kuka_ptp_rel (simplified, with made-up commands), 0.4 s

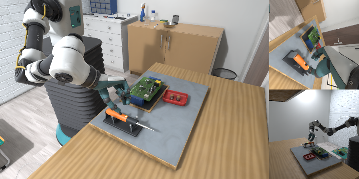R joints 41 47 89 80 -88 -85, 578 -414 107, 52 -7 -85, 13 99 0, 32, tips 16 24 123, 24 70 125, 6 71 124, -10 40 66, -21 39 59. Torso joints 250. Base. Camera 788 -792 475, -32 75 -58, 92 38 -1

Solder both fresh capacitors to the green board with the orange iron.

PTP_REL {A1 -2.21, A2 -0.76, A3 -2.62, A4 -0.52, A5 2.33, A6 -3.66}
GRIP(36.9)
